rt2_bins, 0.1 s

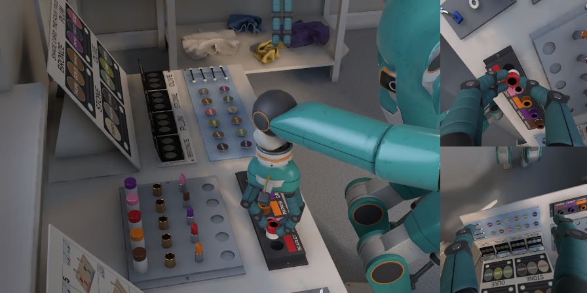R 385 -49 256, 0 0 -100, 0 100 0, 126, tips 0 -75 146, 12 74 147, -12 74 147. L 416 356 61, -4 1 -100, 94 -33 -4, 15, tips 0 17 145, 12 -16 146, -12 -15 146. Camera 518 1133 816, -1 -80 -60, -100 1 0

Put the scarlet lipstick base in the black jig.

0 128 128 128 128 128 128 0 128 128 128 128 128 128 128 128 128 126 130 125 128 128 128 254 128 128 128 128 128 128 128 128 128
